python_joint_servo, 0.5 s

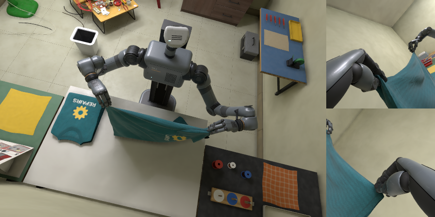R joints 12 51 36 139 94 -71 2, 461 -237 429, 47 47 -74, 53 52 67, 0, tips 15 46 123, 24 50 124, 6 53 127, -13 48 121. L joints 20 38 49 117 119 -92 -23, 438 322 422, 34 -73 -59, -24 54 -81, 0, tips 7 -47 121, 23 -43 122, 6 -58 128, -13 -47 121. Torso joints 621. Base. Camera 793 24 1324, -40 3 -92, -24 96 13
right.servo_j([0.217, 0.883, 0.628, 2.431, 1.638, -1.243, 0.033])
right.gripper.move(0.000)
right.move_thumb(0.015, 0.046, 0.123)
right.move_index(0.024, 0.050, 0.124)
right.move_middle(0.006, 0.053, 0.127)
right.move_ring(-0.013, 0.048, 0.121)
left.servo_j([0.348, 0.660, 0.856, 2.046, 2.082, -1.608, -0.393])
left.gripper.move(0.000)
left.move_thumb(0.007, -0.047, 0.121)
left.move_index(0.023, -0.043, 0.122)
left.move_middle(0.006, -0.058, 0.128)
left.move_ring(-0.013, -0.047, 0.121)
torso.move(0.621)
base.move(0.000, 0.000, 0.000)

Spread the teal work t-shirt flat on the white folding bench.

right.servo_j([0.230, 0.846, 0.757, 2.451, 1.794, -1.316, 0.012])
right.move_thumb(0.023, 0.086, 0.099)
right.move_index(0.022, 0.027, 0.112)
right.move_middle(0.006, 0.035, 0.117)
left.servo_j([0.337, 0.664, 0.933, 2.094, 2.162, -1.620, -0.326])
left.move_thumb(0.022, -0.081, 0.100)
left.move_index(0.022, -0.024, 0.111)
left.move_middle(0.006, -0.038, 0.117)
left.move_ring(-0.012, -0.047, 0.121)
